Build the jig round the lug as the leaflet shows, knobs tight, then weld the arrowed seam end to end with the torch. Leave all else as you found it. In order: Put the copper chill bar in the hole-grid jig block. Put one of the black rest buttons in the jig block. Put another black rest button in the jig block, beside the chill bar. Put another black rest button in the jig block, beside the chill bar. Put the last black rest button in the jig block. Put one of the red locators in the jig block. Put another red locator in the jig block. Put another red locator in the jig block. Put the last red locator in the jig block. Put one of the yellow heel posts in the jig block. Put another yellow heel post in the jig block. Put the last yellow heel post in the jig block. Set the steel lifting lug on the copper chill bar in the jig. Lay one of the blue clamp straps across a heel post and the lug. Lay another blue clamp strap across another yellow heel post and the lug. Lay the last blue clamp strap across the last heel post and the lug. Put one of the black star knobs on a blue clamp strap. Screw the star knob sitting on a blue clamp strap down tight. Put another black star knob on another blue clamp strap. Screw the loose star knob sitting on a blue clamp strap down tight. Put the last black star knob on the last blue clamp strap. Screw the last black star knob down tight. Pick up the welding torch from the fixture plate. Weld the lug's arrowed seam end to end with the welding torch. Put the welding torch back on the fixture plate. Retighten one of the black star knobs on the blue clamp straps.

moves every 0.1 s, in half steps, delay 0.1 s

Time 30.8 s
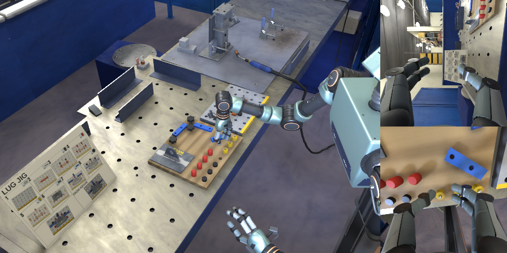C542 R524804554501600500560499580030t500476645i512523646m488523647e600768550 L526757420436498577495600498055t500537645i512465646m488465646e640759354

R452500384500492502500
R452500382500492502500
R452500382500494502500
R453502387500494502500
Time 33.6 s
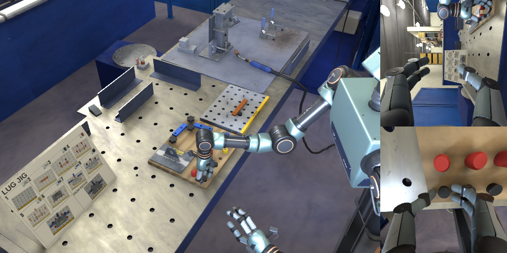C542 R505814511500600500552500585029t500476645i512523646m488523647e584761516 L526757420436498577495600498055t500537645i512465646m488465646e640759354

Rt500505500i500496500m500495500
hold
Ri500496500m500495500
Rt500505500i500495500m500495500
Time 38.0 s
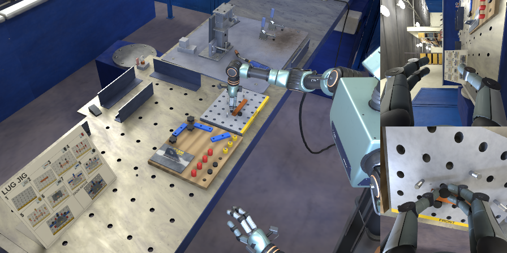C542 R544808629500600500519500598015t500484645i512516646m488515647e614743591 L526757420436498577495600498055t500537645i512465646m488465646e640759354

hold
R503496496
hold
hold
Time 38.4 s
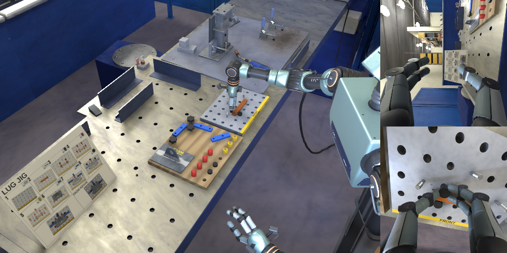C542 R544808629500600500519500598015t500484645i512516646m488515647e614744591 L526757420436498577495600498055t500537645i512465646m488465646e640759354

hold
hold
hold
R503498496
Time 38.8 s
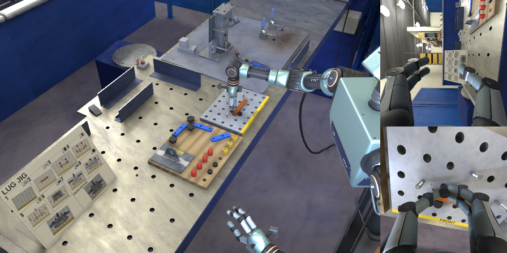C542 R544808629500600500519500598015t500484645i512516646m488515647e614744591 L526757420436498577495600498055t500537645i512465646m488465646e640759354

R503498495500500498500
R503500495
R503504496
R502508498
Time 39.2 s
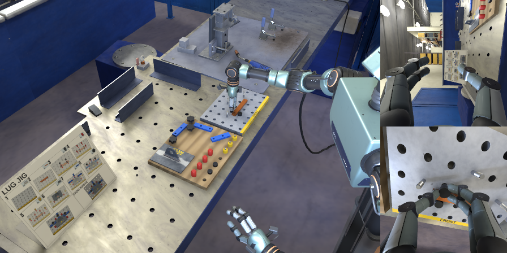C542 R544809628501600500519499598015t500484645i512516646m488515647e614744591 L526757420436498577495600498055t500537645i512465646m488465646e640759354

R502510498
R502508498
R502508498
R500508498
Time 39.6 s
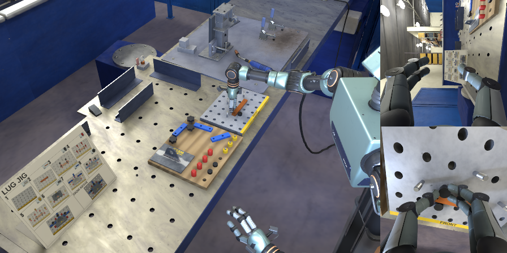C542 R544811628501600500519499598014t500484645i512516646m488515647e613745590 L526757420436498577495600498055t500537645i512465646m488465646e640759354

R502508498
R502514498
R502518498
R500500502
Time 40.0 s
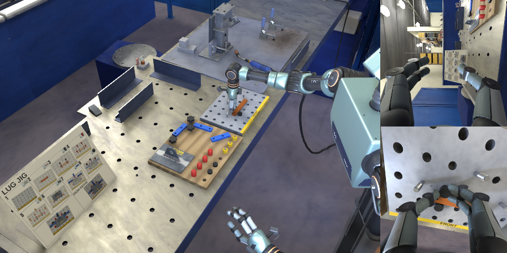C542 R544811628501600500519499598014t500485645i512517646m488515647e612745590 L526757420436498577495600498055t500537645i512465646m488465646e640759355

R500500500t500511496i500489496m500489496
R500500500
hold
hold
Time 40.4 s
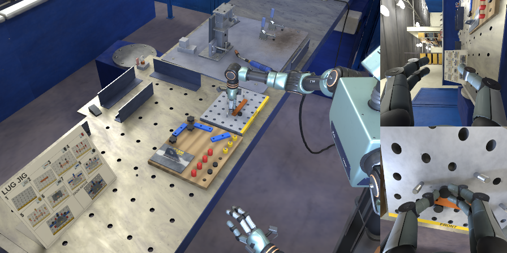C542 R544812628501600500519500598014t500484645i512516646m488515647e613745590 L525757421436498577495600498055t500537645i512465646m488465646e640759354

hold
hold
R502502498
R503506496
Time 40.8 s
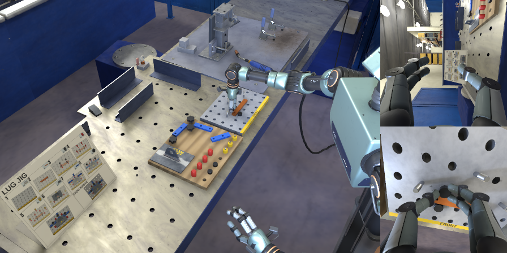C542 R544812628501600500519499598014t500484645i512516646m488515647e613745590 L526757420436498577495600498055t500537645i512465646m488465646e640759354

R503508496
R503508496
R503510496
R505512497
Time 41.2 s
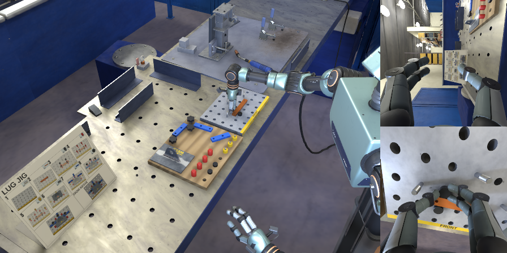C542 R544813628501600501520499598014t500484645i512516646m488515647e612746589 L526757420436498577495600498055t500537645i512465646m488465646e640759354

R505512497
hold
Rt500512496
hold
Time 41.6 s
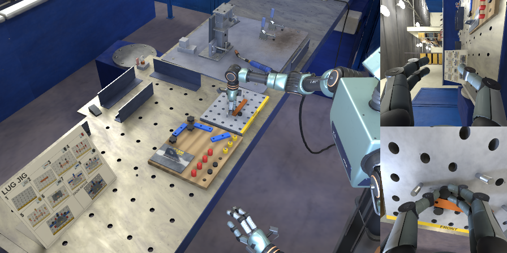C542 R544814628501600501520499598014t500484645i512516646m488515647e612746589 L526757420436498577495600498055t500537645i512465646m488465646e640759355

Rt500510496i500491497m500491496
R502508498500504500500t500504499i500497499m500496499
R502506498500510500500t500499500i500501500m500501500
R502504498502514500500t500498500i500502500m500502500
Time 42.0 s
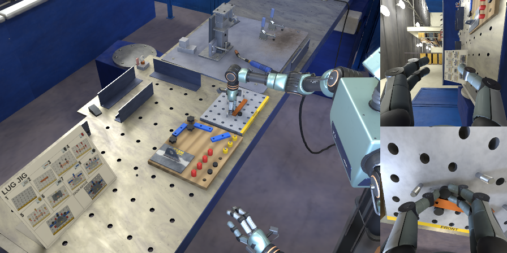C542 R544814628501600500523499597016t500484645i512517646m488516647e612746589 L526757420436498577495600498055t500537645i512465646m488465646e640759355

R500500500502514500500t500496500i500503500m500503500
R502486500500510500500t500495500i500504500m500504500
R502464498t500493500i500505500m500507500
R500436492500502500500t500494500i500503500m500506500
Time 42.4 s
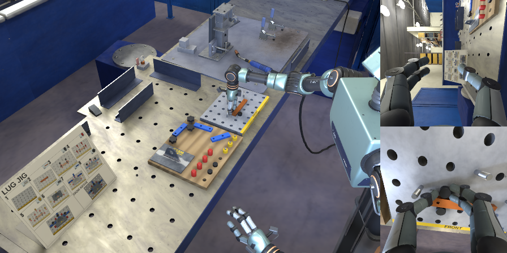C542 R544811628501600501530499595025t500479645i512521647m488520647e613745590 L525757420436498577495600498055t500537645i512465646m488465646e640759354

R498420479500502500500t500497500m500503500
R490426449500504500500
R482444417500506500500
R472468394498506500500
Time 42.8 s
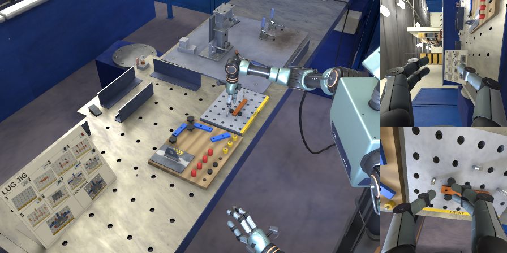C542 R541797618501600501533498595030t500476645i512523647m488524647e616743592 L526757420436498577495600498055t500537645i512465646m488465646e640759354

R469488388498506500500
R468498384500508500500
R470498384500508500500
R469498382498508500500
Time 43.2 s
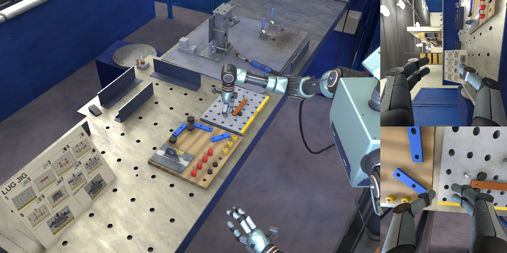C542 R534796595501600501537499593030t500476645i512523647m488524647e611752583 L525757420436498577495600498055t500537645i512465646m488465646e640759354

R469498382498506502500
R470498384499506504500
R470498384498508508500
R470498384498508512500
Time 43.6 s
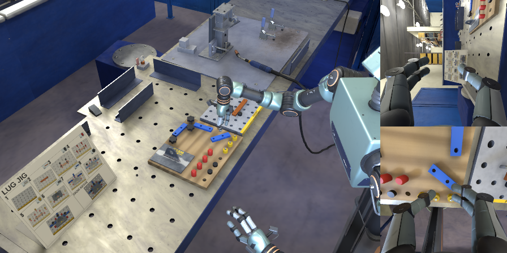C542 R526796570498600500542500591030t500476645i512523647m488524647e603762566 L526757420436498577495600498055t500537645i512465646m488465646e640759354

R472498384495508513500
R472498384494508511500
R472498386495506507500
R468498384499506504500
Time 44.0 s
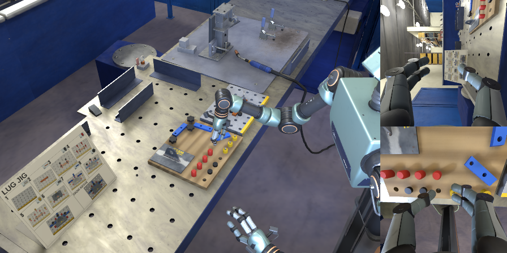C542 R519796546490600497547507588030t500476645i512523647m488524647e598768546 L526757420436498577495600498055t500537645i512465646m488465646e640759354

R470502386502508500500
R474524397503506495500
R476546414502504490500
R486554448500504488500
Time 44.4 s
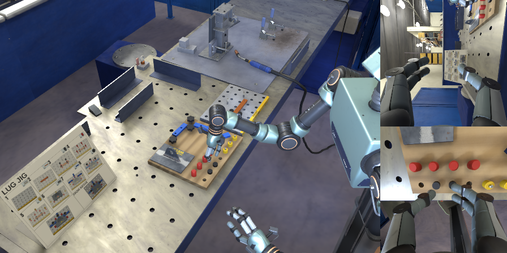C542 R512801524494600500551503586030t500476645i512523647m488524647e592767524 L526757420436498577495600498055t500537645i512465646m488465646e640759354

R496548481500502488500
R500530498502500492500
hold
R504500503
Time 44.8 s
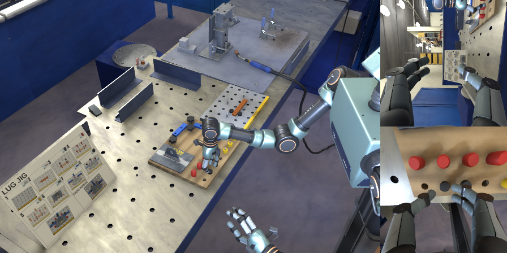C542 R511808521500600500552499586030t500476645i512523647m488524647e589765522 L525757420436498577495600498055t500537645i512465646m488465646e640759354

R504498501
hold
hold
R501500504
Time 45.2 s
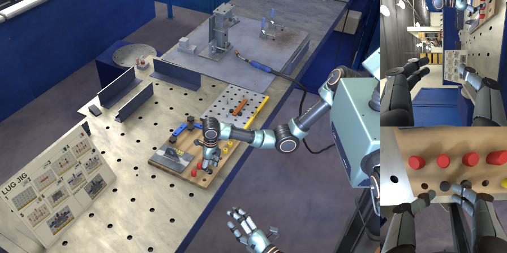C542 R512808521500600500552500586030t500476645i512523647m488524647e589766522 L526757420436498577495600498055t500537645i512465646m488465646e640759354

R503498507
R503498505
hold
hold
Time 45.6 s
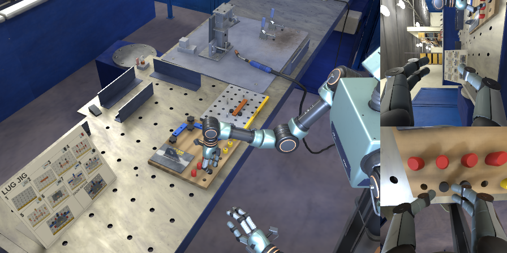C542 R512808522500600500552500586030t500476645i512523647m488524647e590766522 L526757420436498577495600498055t500537645i512465646m488465646e640759354

hold
R502506502
R502514502
R502520502
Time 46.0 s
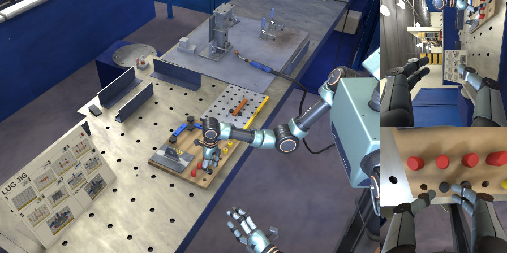C542 R512809522500600500552499586030t500476645i512523647m488524647e590766522 L526757420436498577495600498055t500537645i512465646m488465646e640759354

R502520502
R504520503
R502516502
R502508502
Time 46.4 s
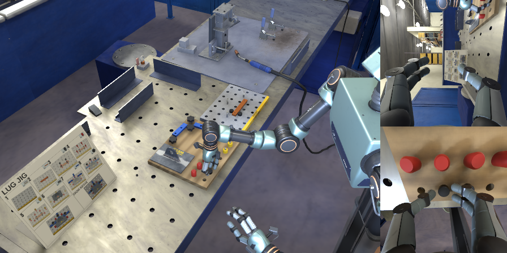C542 R511814522500600500552500586030t500476645i512523647m488524647e590766522 L526757420436498577495600498055t500537645i512465646m488465646e640759354

hold
hold
Rt500504500i500495500m500495500
hold
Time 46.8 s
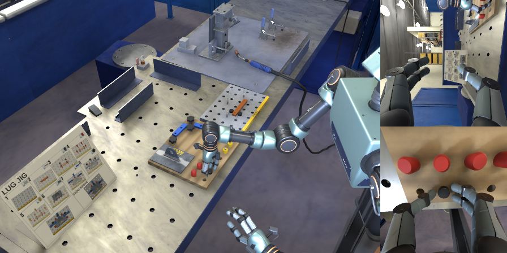C542 R511814522500600500552500586029t500476645i512522647m488523647e590766522 L526757420436498577495600498055t500537645i512465646m488465646e640759354

Ri500495500m500495500
Rt500504501i500495500m500495500
Rt500504501i500496500m500495500
Rt500504500
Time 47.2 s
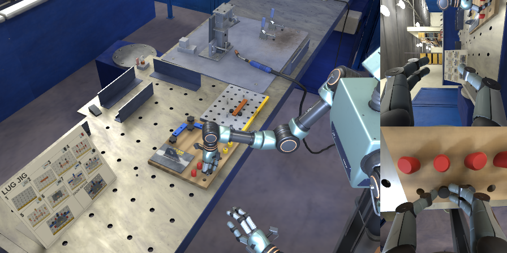C542 R511814522500600500552500586018t500481646i512516647m488517647e590766522 L526757420436498577495600498055t500537645i512465646m488465646e640759354

Rt500504498i500497499m500497499
Rt500511495i500491497m500492497
R502490500t500517492i500486494m500487494
R502470500t500515493i500487495m500488495
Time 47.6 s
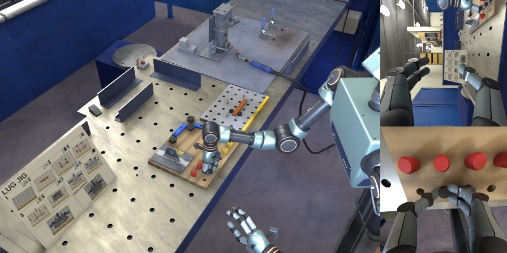C542 R511814522500600500552500586015t500483645i512515646m488515646e590766522 L526757420436498577495600498055t500537645i512465646m488465646e640759354

R502460500t500516494i500486495m500487495
R502470502t500517493i500485494m500486495
R508476512t500518492
R513466527500502502500
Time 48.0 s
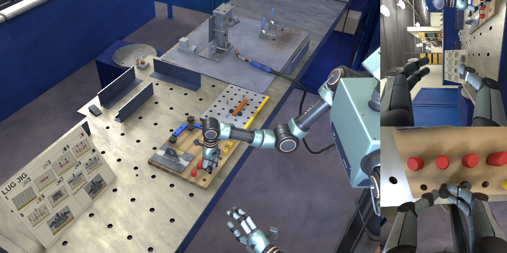C542 R512807523500600500552500586014t500483645i512515646m488514646e590766523 L526757420436498577495600498055t500537645i512465646m488465646e640759354

R526462552501504506500
R539464581500508510500t500517493m500487495
R550474606500510510500
R553486615501510506500
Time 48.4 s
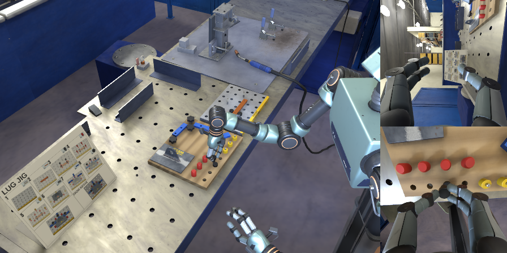C542 R519800537494600501556503583014t500483645i512515646m488514646e597770535 L526757420436498577495600498055t500537645i512465646m488465646e640759354

R552496616498508498500t500516494i500486495
R550500616496508491500m500488495
R550500616496510489500t500515494i500487495
R549498612500510492500
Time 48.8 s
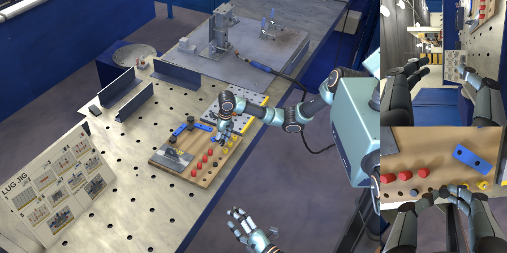C542 R530800561497600500561502579014t500483645i512515646m488514646e606767561 L526757420436498577495600498055t500537645i512465646m488465646e640759354

R551498612501508494500t500514494i500488495m500489496
R551496610501508496500
R553496613500510500500m500490496
R551498610500510500500t500513495
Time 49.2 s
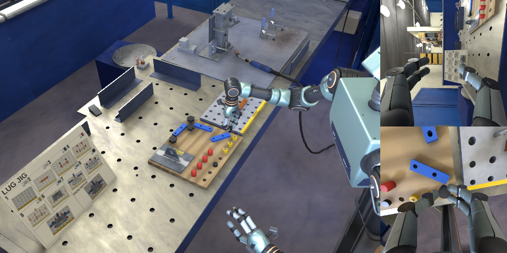C542 R540800585500600500566500575014t500483645i512515646m488514646e619755583 L526757420436498577495600498055t500537645i512465646m488465646e640759354

R551498610500508500500
R551498612500508500500
R551496610500510500500
R551496610500510500500i500489496
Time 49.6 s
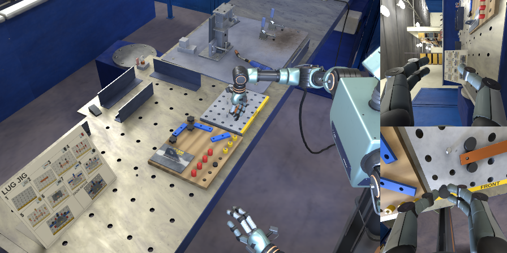C542 R551800608501600500571500570014t500483645i512515646m488514646e630736599 L526757420436498577495600498055t500537645i512465646m488465646e640759354

R551496612500510498500
R549500610500508492500
R550506608500508492500
R547518601498508498500
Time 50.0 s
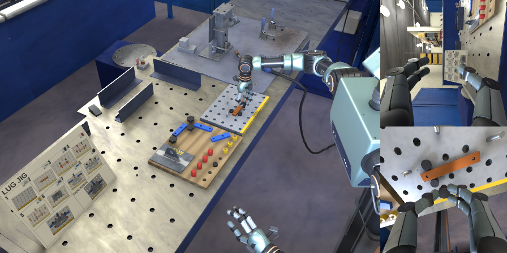C542 R562801632504600499576498565014t500483645i512515646m488514646e632726603 L526757420436498577495600498055t500537645i512465646m488465646e640759355

R541528582501508504500
R529536549503504507500
R516528522505502507500
R507514505
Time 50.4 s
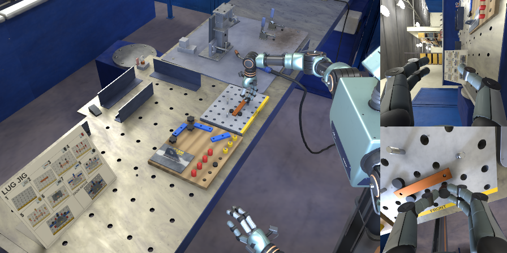C542 R568808644501600499578500563014t500483645i512515646m488514646e632727603 L526757421436498577495600498055t500537645i512465646m488465646e640759354

hold
hold
hold
hold
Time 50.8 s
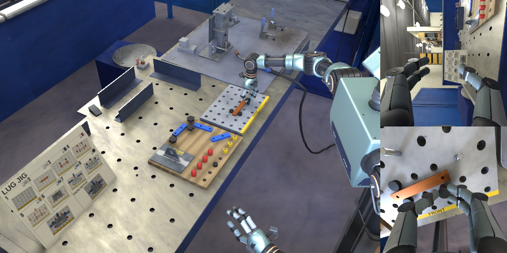C542 R568808644500600500578500562014t500483645i512515646m488514646e632728603 L526757420436498577495600498055t500537645i512465646m488465646e640759355

hold
R503496495
hold
hold
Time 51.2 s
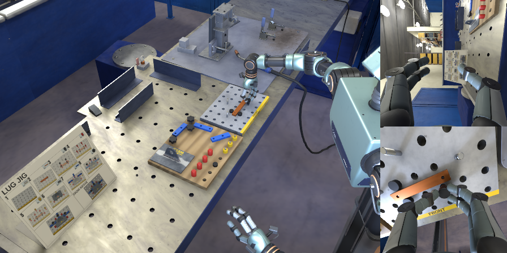C542 R568808644500600500578500562014t500483645i512515646m488514646e633727603 L526757420436498577495600498055t500537645i512465646m488465646e640759355

hold
hold
hold
hold
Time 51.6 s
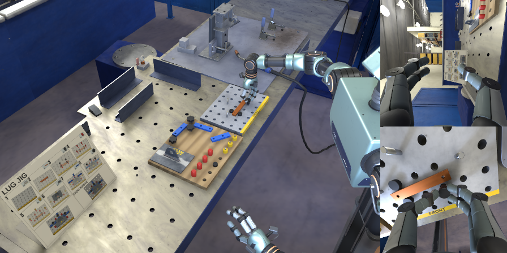C542 R568808644500600500578500562014t500483645i512515646m488514646e633727603 L526757420436498577495600498055t500537645i512465646m488465646e640759355

hold
R501498496500500498500
R499500496501500496500
R498504498
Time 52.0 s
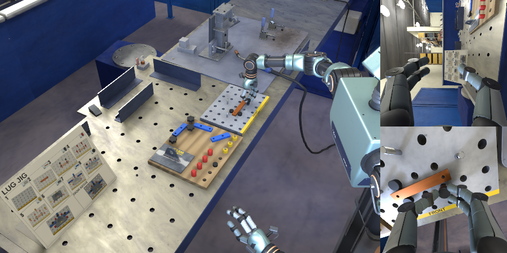C542 R568808643501600500578499562014t500483645i512515646m488514646e632729602 L526757420436498577495600498055t500537645i512465646m488465646e640759355

R500506498
R502508498
R504508499
R503510496
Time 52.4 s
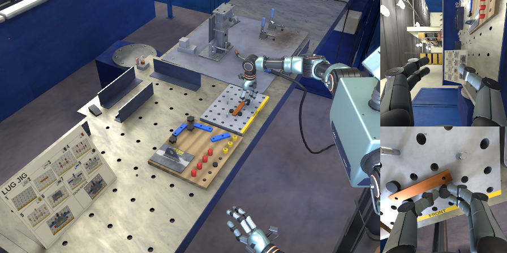C542 R567811644502600500578498562014t500483645i512515646m488514646e631731601 L526757420436498577495600498055t500537645i512465646m488465646e640759355

R502508498
R502508498
R502508498
R502508498
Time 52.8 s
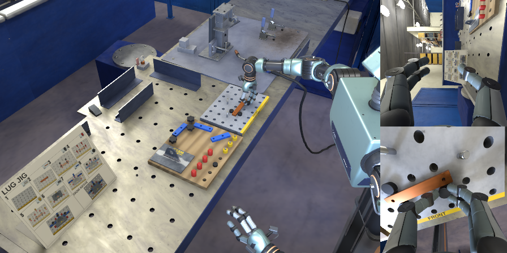C542 R567813643502600500578498563014t500483645i512515646m488514646e630733600 L526757420436498577495600498055t500537645i512465646m488465646e640759355

R502508498
R500510498
R500510498
hold
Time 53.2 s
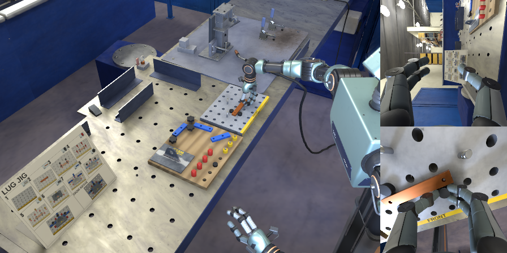C542 R567814643502600501578498563014t500484645i512515646m488515646e629735600 L526757420436498577495600498055t500537645i512465646m488465646e640759355

Rt500512495i500487495
hold
hold
R502506498500494500500t500506498i500493498m500495499
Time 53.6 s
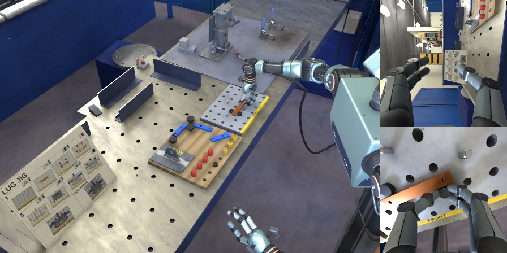C542 R567814643502600501578498563014t500484645i512515646m488515646e629735599 L526757420436498577495600498055t500537645i512465646m488465646e640759355

R504504499500488500500t500500501i500500501m500500501
R505504497500484500500t500499500i500502500m500502500
R505500497500486500500t500498500i500503500m500503500
R505482497498490498500t500496499i500504499m500504499
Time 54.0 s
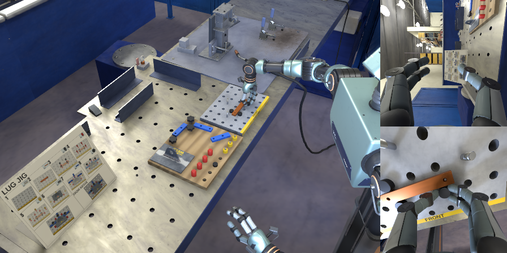C542 R568814643501600501572498570018t500482645i512517647m488517647e631734600 L526757420436498577495600498055t500537645i512465646m488465646e640759355

R502460492498494500500t500494500i500506500m500506500
R488444467500484500500i500506500
R478448434500470500500i500504500
R464466403500458500500i500501500m500502500
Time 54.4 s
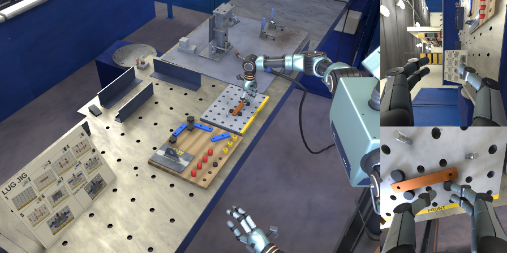C542 R565806637502600501562498578029t500477645i512523647m488522647e633725604 L526757421436498577495600498055t500537645i512465646m488465646e640759355

R456484385498450500500
R451496378498444500500
R450498382498444500500
R450498382498446502500
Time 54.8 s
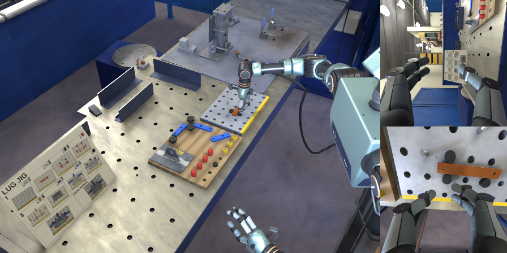C542 R554804613502600501528499596030t500476645i512523647m488523646e631735600 L525757420436498577495600498055t500537645i512465646m488465646e640759355

R451498380498444502500
R453498378498444500500
R451498378500444500500
R451498378500444500500
